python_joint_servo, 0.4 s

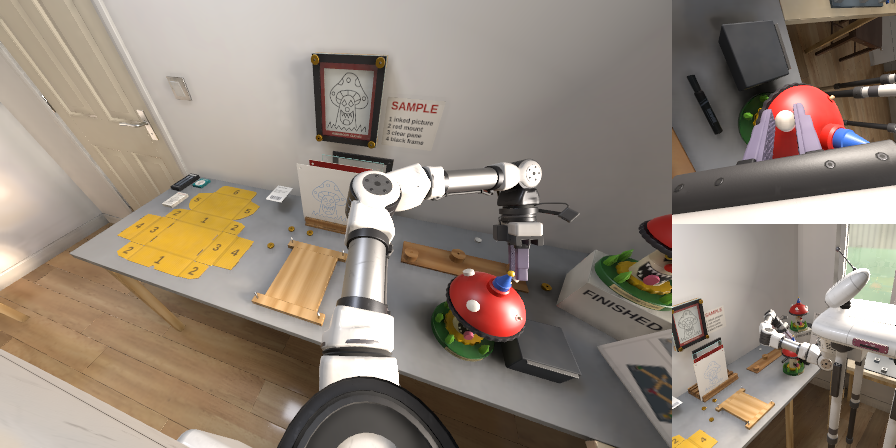R joints -16 101 96 77 39 92 31, 671 -283 979, -58 -25 -78, -81 9 58, 23. Torso joints 619. Base. Head 18 43. Camera 249 25 1416, 70 23 -68, 31 -95 0
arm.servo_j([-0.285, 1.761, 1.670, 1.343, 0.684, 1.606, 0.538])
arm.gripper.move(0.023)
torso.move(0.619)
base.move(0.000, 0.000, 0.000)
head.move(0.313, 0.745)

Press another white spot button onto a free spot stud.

arm.servo_j([-0.303, 1.750, 1.676, 1.384, 0.695, 1.579, 0.530])
arm.gripper.move(0.000)
